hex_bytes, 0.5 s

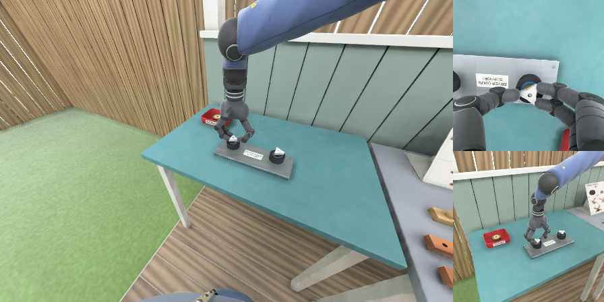R 31 383 518, 2 100 0, -89 2 45, 26, tips 0 -26 158, 15 22 160, -15 22 160. Camera 453, 0 65 76, 100 0 0

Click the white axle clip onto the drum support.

8028047FB8008007FFC498006F58518008E884A8008E884A
